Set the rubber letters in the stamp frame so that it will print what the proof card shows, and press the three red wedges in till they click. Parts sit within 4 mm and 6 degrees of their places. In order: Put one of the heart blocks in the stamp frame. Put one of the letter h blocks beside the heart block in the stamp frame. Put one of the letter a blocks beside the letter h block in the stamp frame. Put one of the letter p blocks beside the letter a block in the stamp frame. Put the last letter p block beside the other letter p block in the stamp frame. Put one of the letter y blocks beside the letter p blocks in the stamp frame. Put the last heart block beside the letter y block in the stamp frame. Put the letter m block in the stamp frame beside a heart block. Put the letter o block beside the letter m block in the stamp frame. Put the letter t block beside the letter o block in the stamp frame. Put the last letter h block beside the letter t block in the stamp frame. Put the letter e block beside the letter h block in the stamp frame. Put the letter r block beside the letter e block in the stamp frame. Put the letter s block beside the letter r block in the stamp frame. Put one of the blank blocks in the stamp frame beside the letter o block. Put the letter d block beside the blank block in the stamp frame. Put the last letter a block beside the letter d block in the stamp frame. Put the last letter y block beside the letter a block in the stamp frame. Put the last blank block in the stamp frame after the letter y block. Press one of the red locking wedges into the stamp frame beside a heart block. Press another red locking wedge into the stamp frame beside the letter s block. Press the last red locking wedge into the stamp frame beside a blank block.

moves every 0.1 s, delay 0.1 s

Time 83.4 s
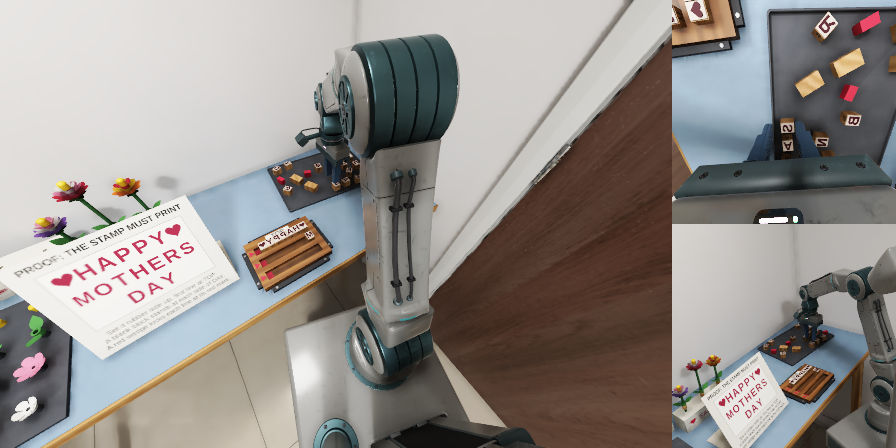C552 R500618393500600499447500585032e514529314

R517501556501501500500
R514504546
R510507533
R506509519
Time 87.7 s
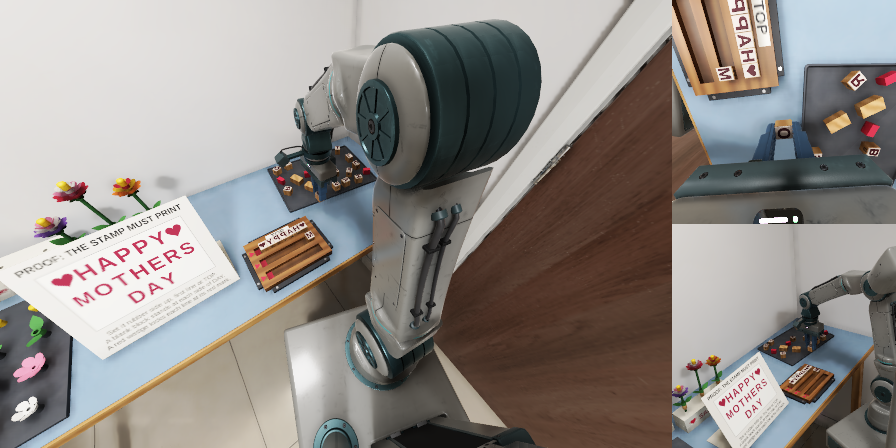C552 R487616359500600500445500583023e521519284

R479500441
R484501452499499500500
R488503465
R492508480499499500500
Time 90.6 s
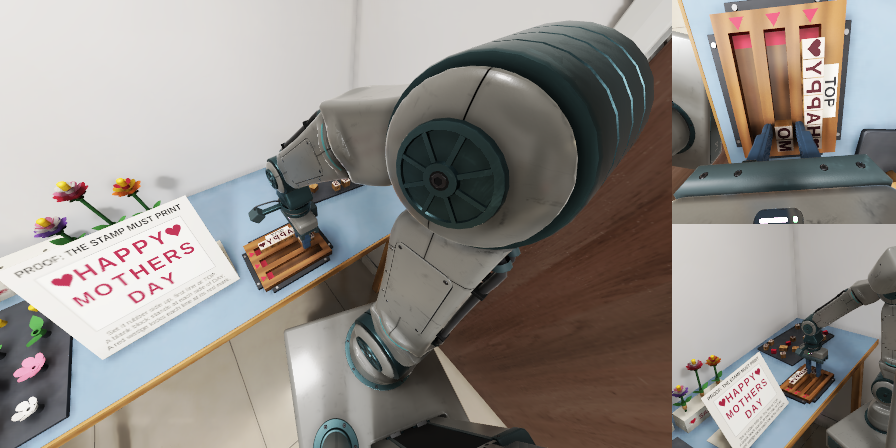C552 R478628334500600500443500582032e523519277

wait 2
R500494500
R501488502
R502480508500501500500
R504477517500503500500
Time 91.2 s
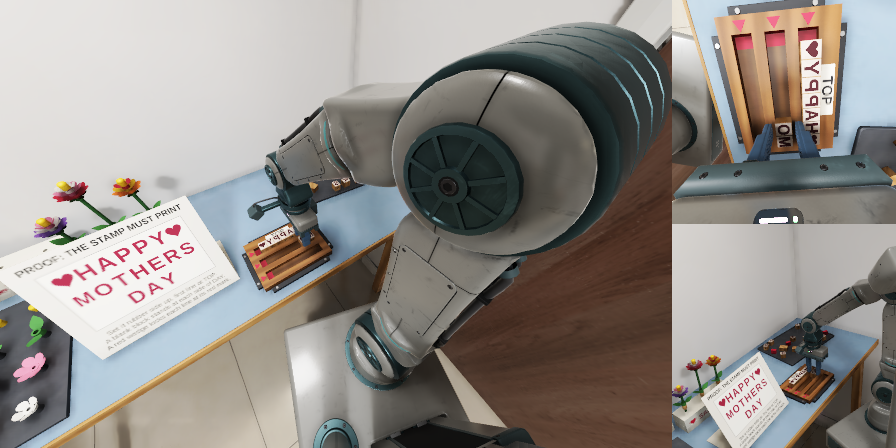C552 R479623335500600500443500582032e525519276

R506481530501505500500
R509489543501507500500
R511496554501508500500
R513499560501509501500
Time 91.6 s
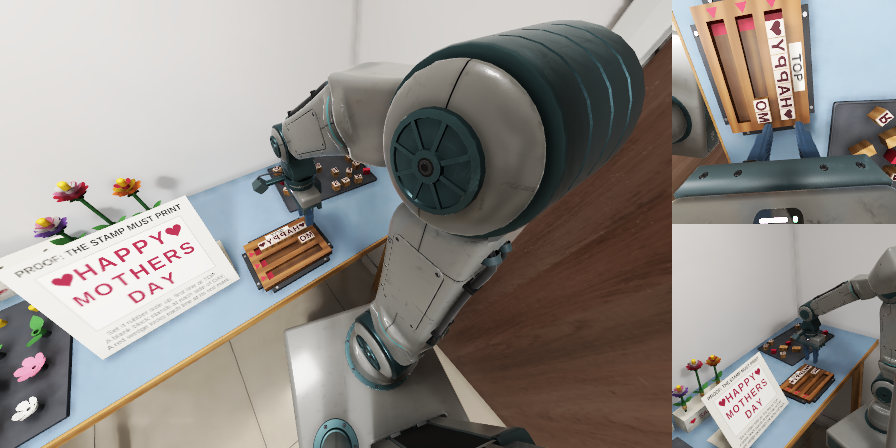C552 R482618351500600501451499587032e521519282

R513500562501510501500
R514500563501510501500
R514500563502510500500
R513500562502510500500
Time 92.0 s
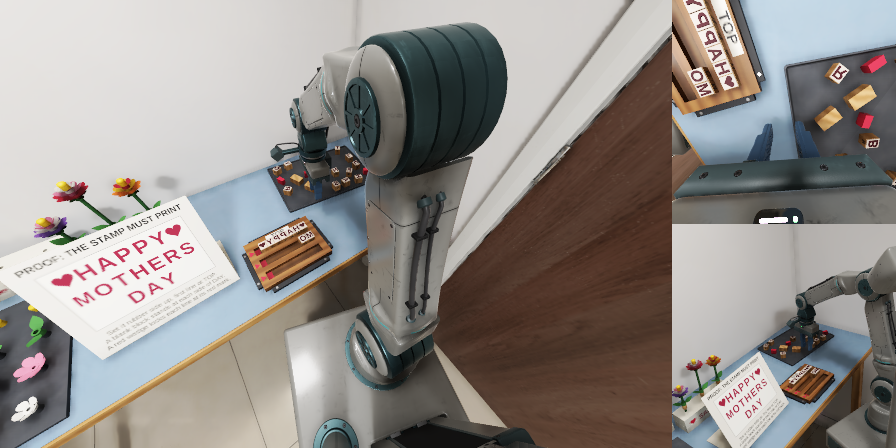C552 R488618376499600502463498593032e515523299

R513501562502510500500
R513501563502510501500
R514500563502510501500
R513500563502510501500
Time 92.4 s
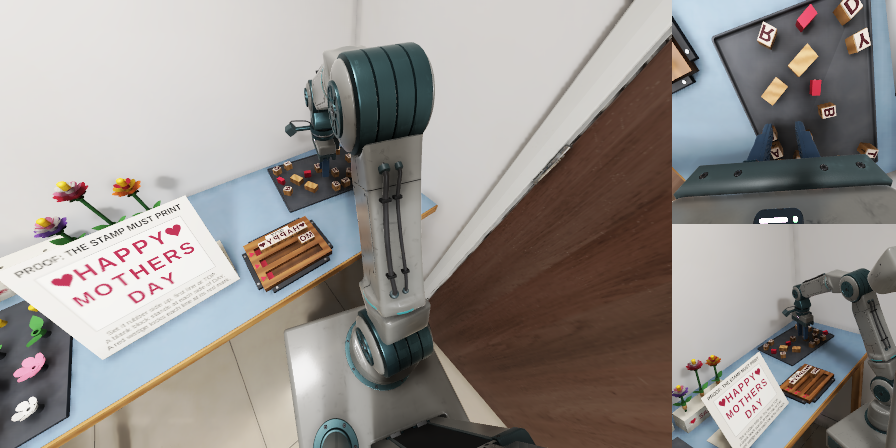C552 R493618401499600504477496597032e511531317

R513500562501510500500
R513501562501510500500
R513501561502509500500
R513501558502509500500
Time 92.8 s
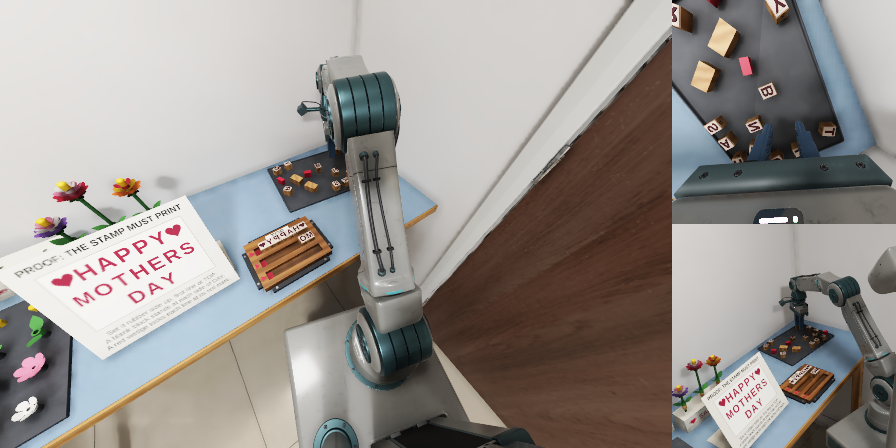C552 R498618426499600505490495599032e510545337

R510503547502507500500
R508506534501505500500
R504508519501503500500
R502509510
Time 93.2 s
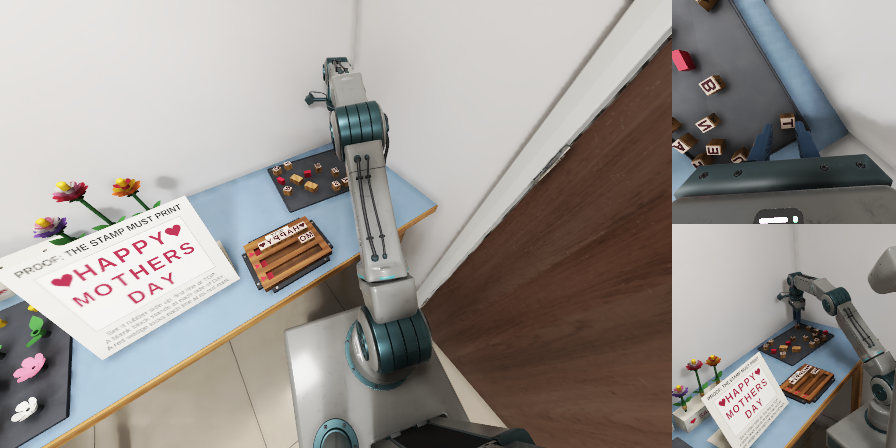C552 R502620441500600506498494600032e511560349

R500507504
R500504501
R500501500
hold
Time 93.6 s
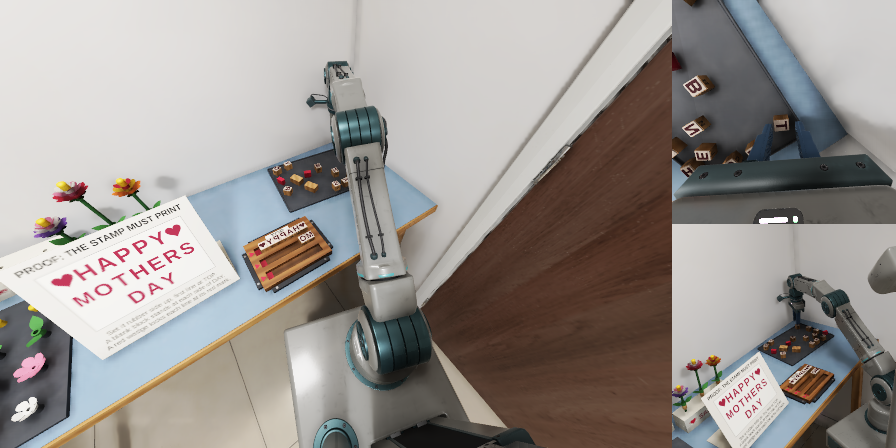C552 R502622442500600507498493600032e511561350

hold
hold
R500505498
R501510497
R501513498
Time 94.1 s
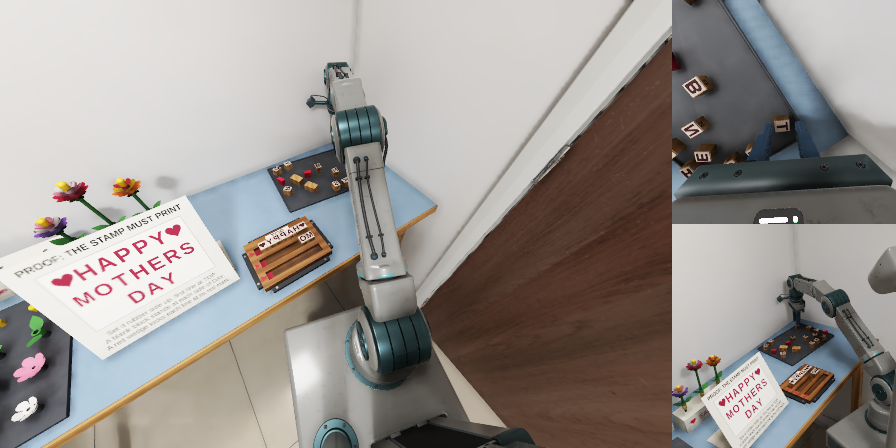C552 R502624441500600507498493600032e511560350

R501512499
R500511500
R500507500
hold
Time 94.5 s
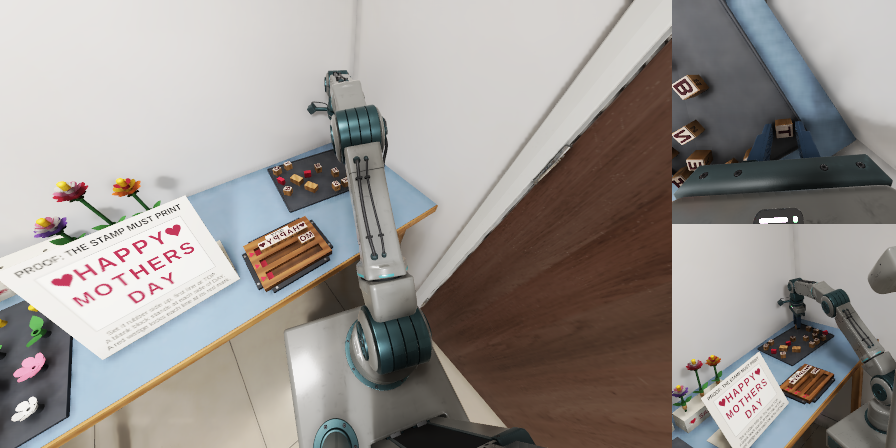C552 R502628441500600507498493600032e511560350

hold
hold
R500500500500501500468
hold
hold
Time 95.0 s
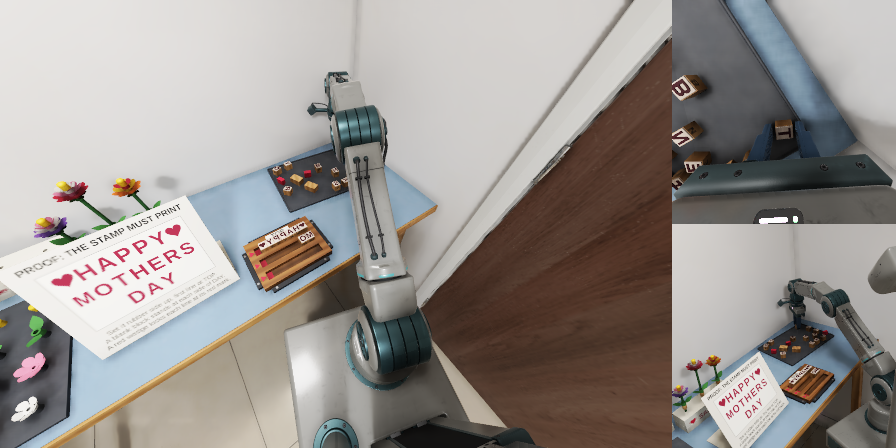C552 R502628441500600507499493600023e511560350

hold
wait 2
R500493500
R500486500
R500479500
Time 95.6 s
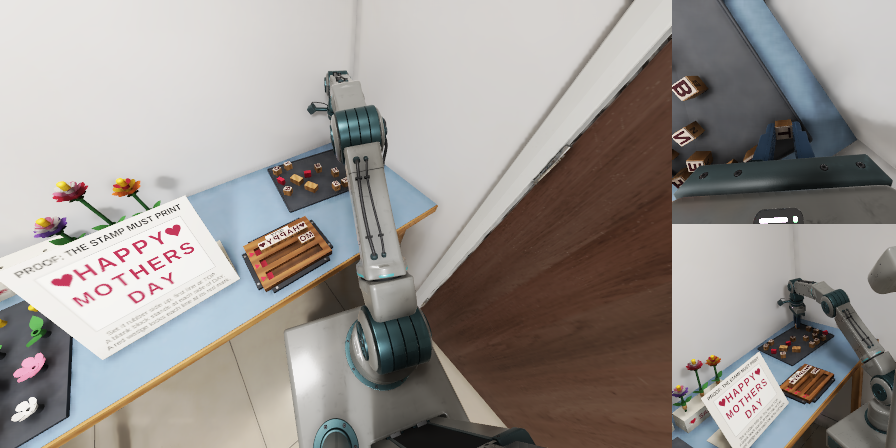C552 R502626441500600507499493600023e511560350

R500476498500499501500
R498477492500498500500e497488491
R496481483500497500500e495479483
R491489469500495500500
